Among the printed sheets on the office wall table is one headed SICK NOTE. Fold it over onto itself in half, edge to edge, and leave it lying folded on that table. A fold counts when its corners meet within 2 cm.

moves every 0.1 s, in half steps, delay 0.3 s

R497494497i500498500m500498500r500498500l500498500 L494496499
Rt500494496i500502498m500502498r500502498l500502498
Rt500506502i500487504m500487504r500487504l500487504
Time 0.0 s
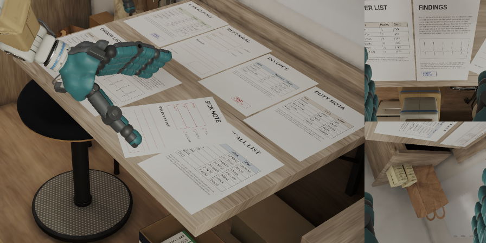C537 R484685508586550504518462591156t500404681i543593684m514593684r486593684l457593684e424596445 L455684634500600500562500421156t500597680i543407683m514407683r486407683l457407683e378647622

Rt500522508
Rt500522508i500487504m500487504r500487504l500487504
Rt500522506i500487503m500487503r500487503l500487503
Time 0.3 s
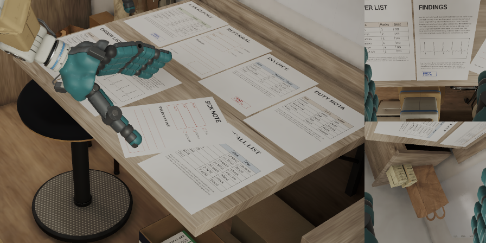C537 R484685508586550504518462591156t500403680i543592683m514592683r486592683l457592683e424596445 L455684634500600500562500421156t500597680i543407683m514407683r486407683l457407683e378647622

Rt500522505i500487503m500487503r500487503l500487503
Rt500522504i500487503m500487503r500487503l500487503
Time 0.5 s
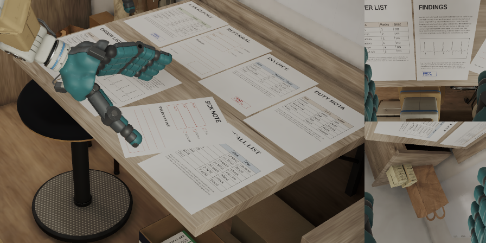C537 R484685508586550504518462591150t500408682i543584686m514584686r486584686l457584686e424596445 L455684634500600500562500421156t500597680i543407683m514407683r486407683l457407683e378647622

Rt500523503i500487502m500487502r500487502l500487502
Rt500523502i500487502m500487502r500487502l500487502
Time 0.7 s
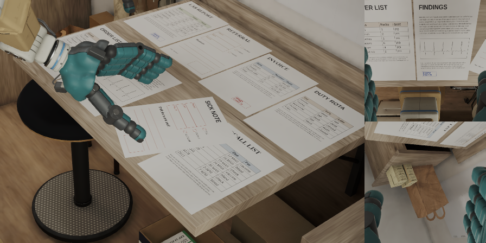C537 R484685508586550504518462591130t500421687i543577688m514577688r486577688l457577688e424596445 L455684634500600500562500421156t500597680i543407683m514407683r486407683l457407683e378647622

Rt500523500i500487501m500487501r500487501l500487501
Rt500523499i500487501m500487501r500487501l500487501
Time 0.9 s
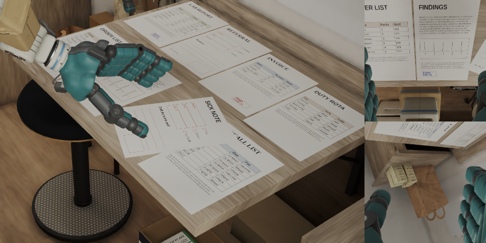C537 R484685508586550504518462591110t500433689i543569690m514569690r486569690l457569690e424596445 L455684634500600500562500421156t500597680i543407683m514407683r486407683l457407683e378647622

Rt500522498i500487500m500487500r500487500l500487500
Rt500522497i500488500m500488500r500488500l500488500
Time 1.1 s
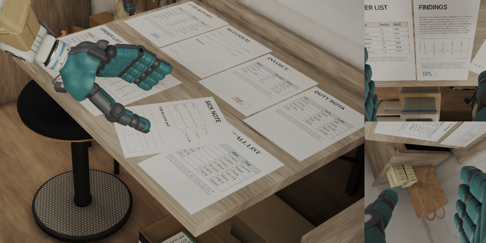C537 R484685508586550504518462591090t500445691i543561691m514561691r486561691l457561691e424596445 L455683634500600500562500421156t500597680i543407683m514407683r486407683l457407683e378647622

Rt500522495i500491499m500491499r500491499l500491499
R495492497t500521494i500494499m500494499r500494499l500494499e500496502
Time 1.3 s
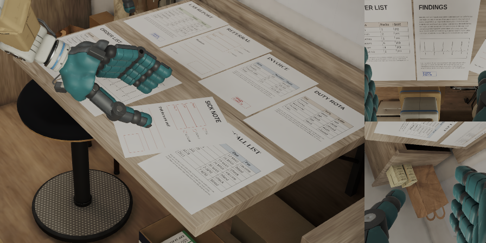C537 R484685508586550504518462591070t500457691i543553692m514553692r486553692l457553692e424596445 L455683634500600500562500421156t500597680i543407683m514407683r486407683l457407683e378647622

R495482497t500519494i500495499m500495499r500495499l500495499e501482506 L496486499e504474499
R497466497t500515494i500495499m500495499r500495499l500495499e504454518 L494468499e501456498
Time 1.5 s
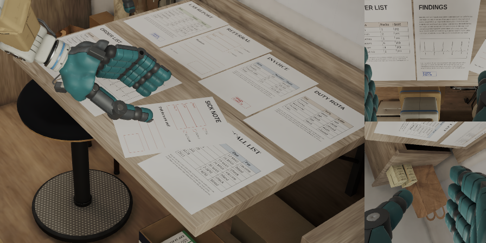C537 R484685508586550504518462591051t500469689i543546692m514546692r486546692l457546692e424596445 L455683634500600500562500421156t500597680i543407683m514407683r486407683l457407683e378647622

R497450497t500512494i500496499m500496499r500496499l500496499e499452506 L494452501e501442498
R495442495t500509495i500496499m500496499r500496499l500496499e491472481 L494446499e504434499
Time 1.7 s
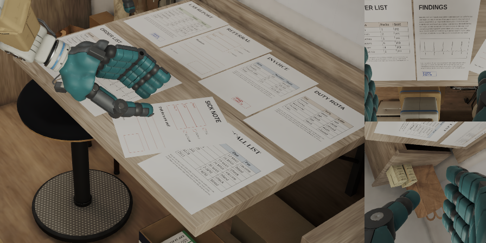C537 R484685508586550504518462591035t500481687i543541691m514541691r486541691l457541691e424596445 L455683634500600500562500421156t500597680i543407683m514407683r486407683l457407683e378646622

R495440495t500508494i500497498m500497498r500497498l500497498e491474481 L493446498e503432497
R497448495t500507494i500497498m500497498r500497498l500497498e499450502 L495450497e503436497
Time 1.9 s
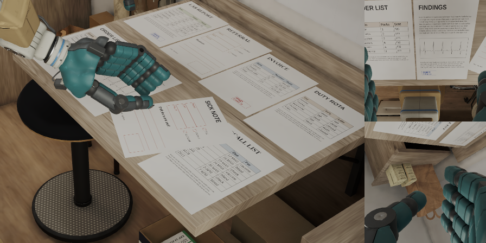C537 R484682509586550504518462591023t500490684i543538691m514538691r486538691l457538691e424592446 L455680634500600500562500421156t500597680i543407683m514407683r486407683l457407683e378643622

R499452496t500506494i500497498m500497498r500497498l500497498e504438516 L496456501e501440498
R497460497t500506494i500496498m500496498r500496498l500496498e516404558 L495466503e501446498
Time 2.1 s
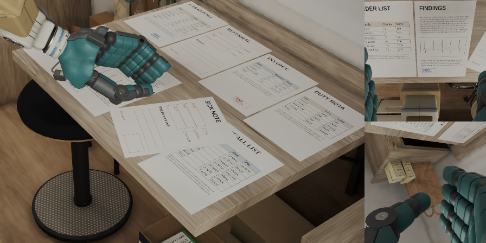C537 R484676509587550503518462591015t500496680i543536690m514536690r486536690l457536690e423589444 L455675634500600500562500421156t500597680i543407683m514407683r486407683l457407683e378638622

R495476497t500506494i500495498m500495498r500495498l500495498e521404579 L494480501e501462498
Rt500505494i500495498m500495498r500495498l500495498e514452548
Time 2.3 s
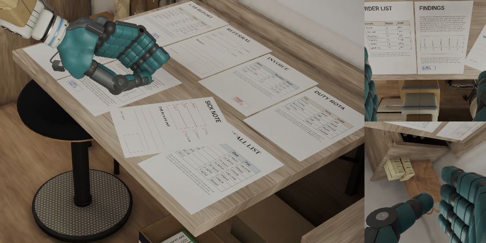C537 R484671508586550503518462591009t500500677i543534689m514534689r486534689l457534689e423584444 L455669634500600500562500421156t500597680i543407683m514407683r486407683l457407683e378632622

Rt500505494i500495498m500495498r500495498l500495498 L493498498
Ri500496498m500496498r500496498l500496498
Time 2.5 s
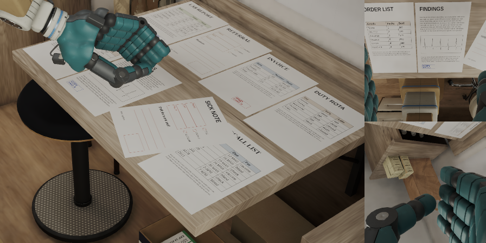C537 R484667508587550504518462591003t500503674i543532687m514532687r486532687l457532687e424574448 L455665634500600500562500421156t500597680i543407683m514407683r486407683l457407683e378627622

R497492497i500496498m500496498r500496498l500496498
hold
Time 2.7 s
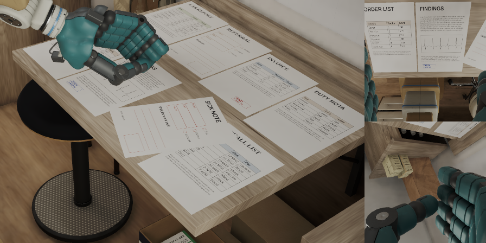C537 R484666509587550504518462591000t500506671i543529686m514529686r486529686l457529686e426569454 L455665635500600500562500421156t500597680i543407683m514407683r486407683l457407683e378626621

hold
R499492496502502500500
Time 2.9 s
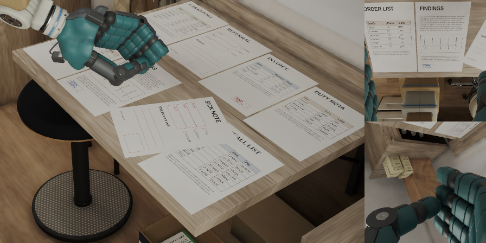C537 R484667508586550504518462591000t500508668i543526685m514526685r486526685l457526685e426569454 L455665634500600500562500421156t500597680i543407683m514407683r486407683l457407683e377626621

R502488493504504499500
R508486490507506496500
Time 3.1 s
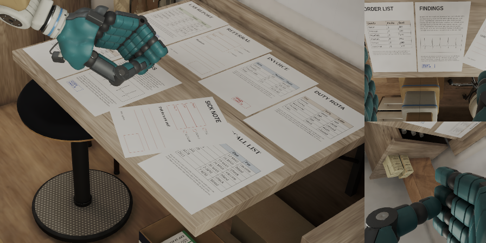C537 R484667508586550504518462591000t500509667i543524684m514524684r486524684l457524684e426569454 L455665634500600500562500421156t500597680i543407683m514407683r486407683l457407683e377626621

R511484487509508496500
R515482486514512497500
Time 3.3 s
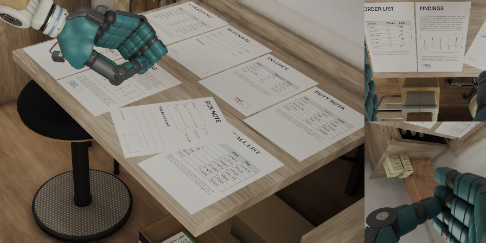C537 R484666508586550503519461590000t500509667i543524684m514524684r486524684l457524684e425569453 L455665634500600500562500421156t500597680i543407683m514407683r486407683l457407683e377626621

R517480486518516496500e494510485
R520480481518516496500e495512487
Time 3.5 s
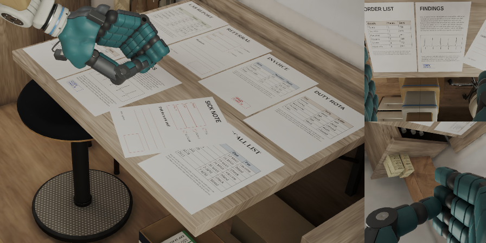C537 R485666508587549503521459589000t500509667i543524684m514524684r486524684l457524684e425571451 L455665634500600500562500421156t500597680i543407683m514407683r486407683l457407683e377626621

R522478480519518495500e492526473
R523480476523522494500e489536464
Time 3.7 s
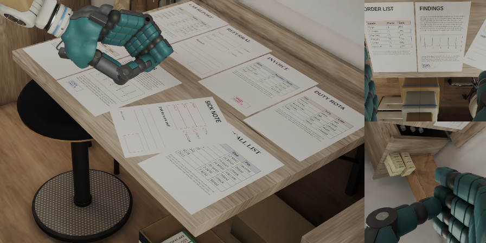C537 R487664507588548501524454586000t500509667i543524684m514524684r486524684l457524684e424574447 L455665634500600500562500421156t500597680i543407683m514407683r486407683l457407683e377626621

R523482474528522495500e490548467
R523484474530524495500e489552462
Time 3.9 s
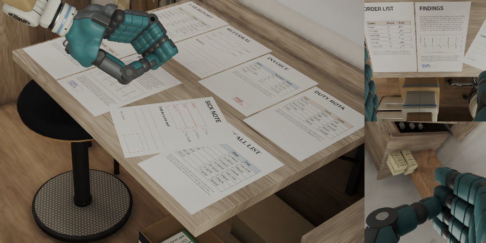C537 R490663505588547499529448581000t500509667i543524684m514524684r486524684l457524684e423575445 L455665634500600500562500421156t500597680i543407683m514407683r486407683l457407683e377626621

R523488474532526496500e489562462
R521496476534526498500e489572464
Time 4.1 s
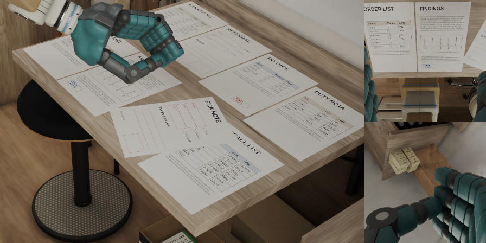C537 R493662503589546495534441573000t500509667i543524684m514524684r486524684l457524684e422580442 L455665634500600500562500421156t500597680i543407683m514407683r486407683l457407683e377627621

R520500479535526500500e488582468
R517508484538526503500e489594472
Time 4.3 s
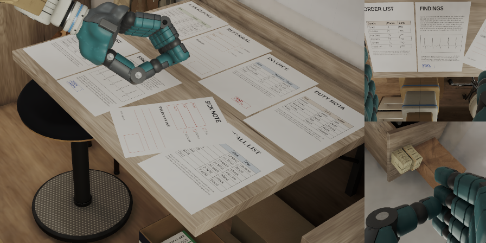C537 R496660500589545492539433562000t500509667i543524684m514524684r486524684l457524684e421585438 L455665634500600500562500421156t500597680i543407683m514407683r486407683l457407683e377626621

R515516492540526505500e489606478
R512522499540524505500
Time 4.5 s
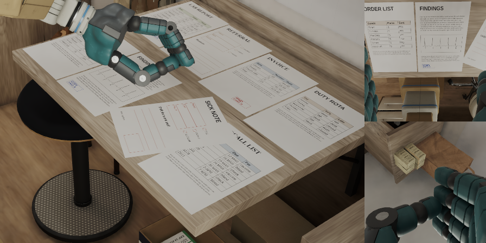C537 R499661498588546489545425549000t500509667i543524684m514524684r486524684l457524684e420592435 L455665634500600500562500421156t500597680i543407683m514407683r486407683l457407683e377627621

R511528510539524507500
R509532520539520509500
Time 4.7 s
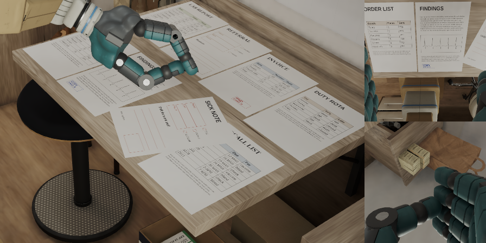C537 R501662496586549487550420532000t500509667i543524684m514524684r486524684l457524684e419601432 L455665634500600500562500421156t500597680i543407683m514407683r486407683l457407683e377626621

R507540531538516512500
R507542537531512511500
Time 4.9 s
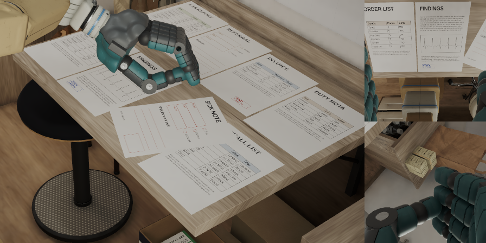C537 R503666496584553486554417514000t500509667i543524684m514524684r486524684l457524684e418611431 L455665634500600500562500421156t500597680i543407683m514407683r486407683l457407683e377627621

R504542544525508510500
R506542550518502508500
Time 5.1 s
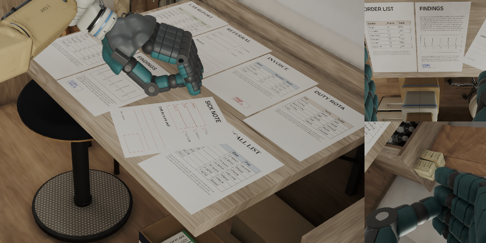C537 R505670499580558488558419497000t500509667i543524684m514524684r486524684l457524684e418623432 L455665634500600500562500421156t500597680i543407683m514407683r486407683l457407683e377627621

R506544552512496507500
R507546554506492507500
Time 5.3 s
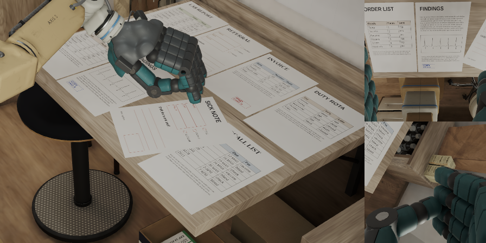C537 R506675503577563491562423484000t500509667i543524684m514524684r486524684l457524684e418635435 L455665634500600500562500421156t500597680i543407683m514407683r486407683l457407683e377627621

R505546554501488504500
R501546557497486503500
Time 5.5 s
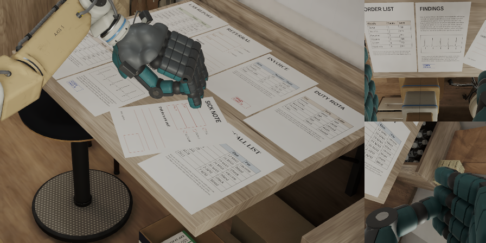C537 R507681509574567495564427477000t500509667i543524684m514524684r486524684l457524684e418647440 L455665634500600500562500421156t500597680i543407683m514407683r486407683l457407683e377627621

R496546561495484503500
R493544565493484504500
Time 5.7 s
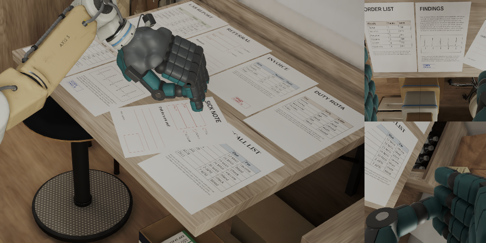C537 R508686515572569499567429477000t500509667i543524684m514524684r486524684l457524684e417657447 L455665634500600500562500421156t500597680i543407683m514407683r486407683l457407683e377627621

R491542566493484504500
R485542567493482506500
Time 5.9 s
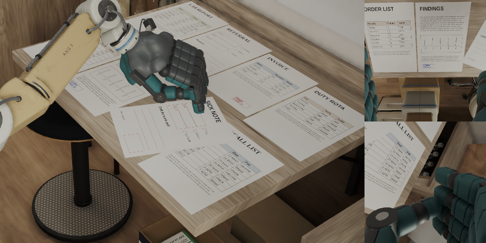C537 R509692521571570502569430482000t500509667i543524684m514524684r486524684l457524684e416667455 L455665634500600500562500421156t500597680i543407683m514407683r486407683l457407683e377627621

R481538568495482503500
R479534569495484503500
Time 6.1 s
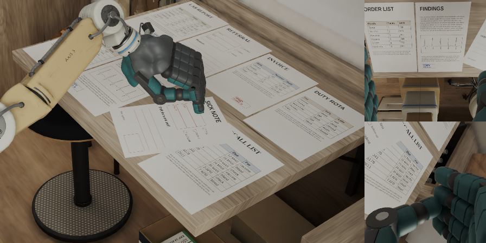C537 R508698528570572504572431488000t500509667i543524684m514524684r486524684l457524684e414674463 L455665634500600500562500421156t500597680i543407683m514407683r486407683l457407683e377627621

R477530567495484503500
R477526565495484503500
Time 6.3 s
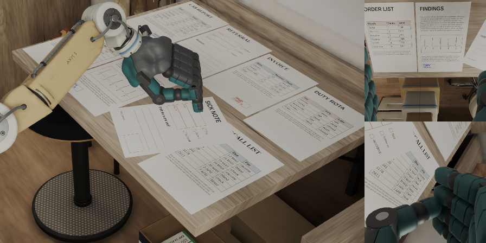C537 R507703536567574507574433495000t500509667i543524684m514524684r486524684l457524684e412680472 L455665634500600500562500421156t500597680i543407683m514407683r486407683l457407683e377627621

R476522561495484503500
R477518557495486503500
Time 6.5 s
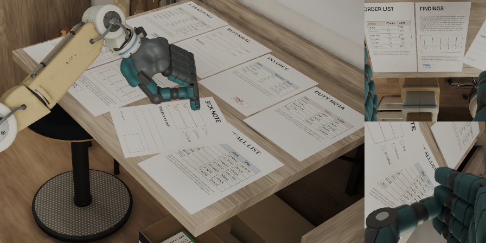C537 R505707544566575509575434501000t500509667i543524684m514524684r486524684l457524684e409685480 L455665634500600500562500421156t500597680i543407683m514407683r486407683l457407683e377627621

R478514553497486503500
R478510546497488503500
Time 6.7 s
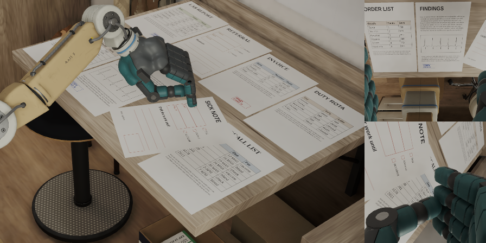C537 R503711551564576512576435507000t500509667i543524684m514524684r486524684l457524684e407688487 L455665634500600500562500421156t500597680i543407683m514407683r486407683l457407683e377627621

R480508538497490503500
R485504530499492502500
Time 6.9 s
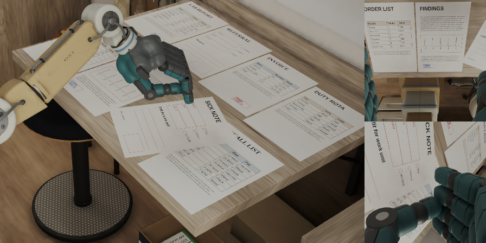C537 R501713558562577514576436513000t500509667i543524684m514524684r486524684l457524684e405690493 L455665634500600500562500421156t500597680i543407683m514407683r486407683l457407683e378627621

R489502521498494500500
R491500514
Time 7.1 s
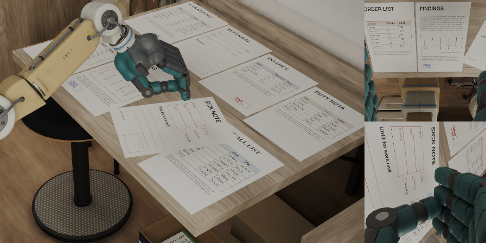C537 R499715563561578515576437518000t500509667i543524684m514524684r486524684l457524684e403691498 L455665634500600500562500421156t500597680i543407683m514407683r486407683l457407683e378627621

hold
R496496501
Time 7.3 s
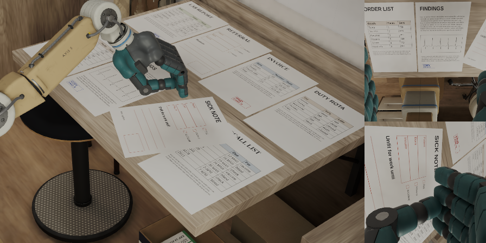C537 R497716566559579517576438521000t500509667i543524684m514524684r486524684l457524684e402691501 L455665634500600500562500421156t500597680i543407683m514407683r486407683l457407683e378626621

hold
hold
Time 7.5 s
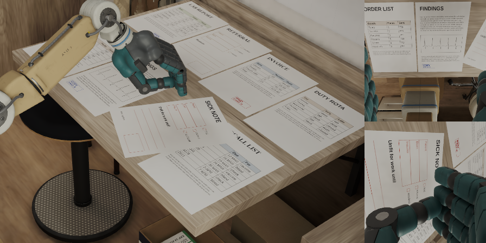C537 R497717568559579517576438522000t500509667i543524684m514524684r486524684l457524684e401692503 L455665634500600500562500421156t500597680i543407683m514407683r486407683l457407683e378626621

hold
hold
R496494501
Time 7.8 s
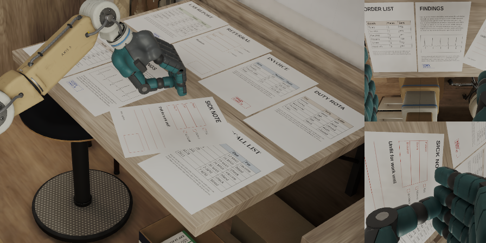C537 R497717568559579517576438522000t500509667i543524684m514524684r486524684l457524684e401692503 L455665634500600500562500421156t500597680i543407683m514407683r486407683l457407683e378626621

R494492499
hold
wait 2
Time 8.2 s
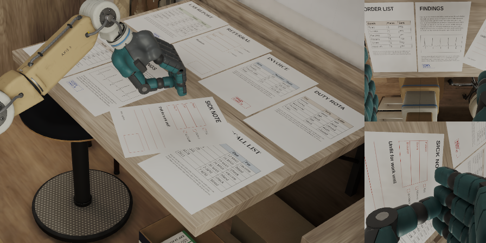C537 R497717568559579517576438522000t500509667i543524684m514524684r486524684l457524684e401692503 L455665634500600500562500421156t500597680i543407683m514407683r486407683l457407683e378626621

R509524502499500506500
R519552504497500513500
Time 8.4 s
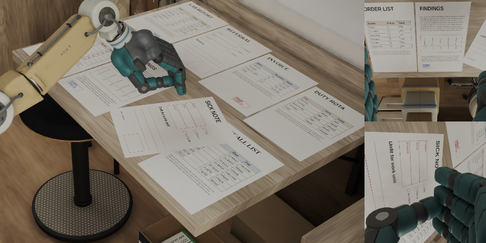C537 R496716568559579517576438522000t500509667i543524684m514524684r486524684l457524684e401692503 L455665634500600500562500421156t500597680i543407683m514407683r486407683l457407683e378626621

R524562505495500514500
R522558505497498511500
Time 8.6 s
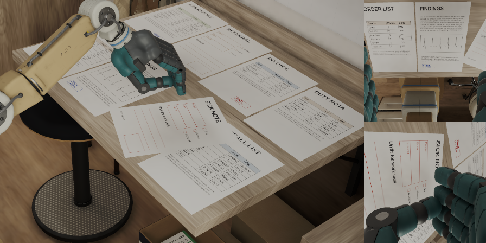C537 R496717568559579517576439522000t500509667i543524684m514524684r486524684l457524684e401692503 L455665634500600500562500421156t500597680i543407683m514407683r486407683l457407683e378626621

R517554502498498509500
R510550500498500507500
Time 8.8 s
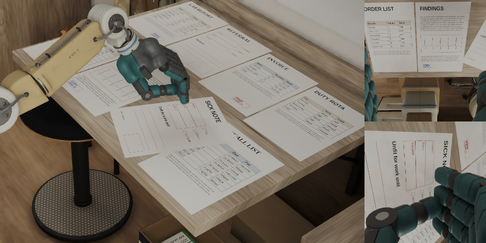C537 R499724569554583516579444523000t500509667i543524684m514524684r486524684l457524684e404691504 L455665634500600500562500421156t500597680i543407683m514407683r486407683l457407683e378626621

R504544501499500504500
R500538502
